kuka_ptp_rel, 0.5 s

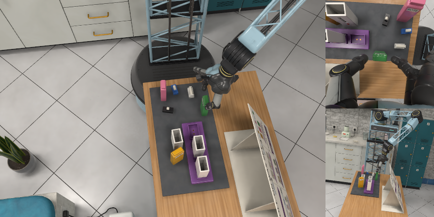R joints -57 79 -49 117 86 35 129, 570 48 149, 1 -27 -96, -100 -2 0, 64, tips 0 -45 176, 30 125 157, 0 42 178, -30 122 159. Torso joints 780. Camera 1148 -179 1229, -45 3 -89, 10 100 -1

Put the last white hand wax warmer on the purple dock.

PTP_REL {A1 -12.11, A2 11.19, A3 -8.41, A4 -3.84, A5 -17.03, A6 1.14, A7 21.45}
GRIP(64.1)
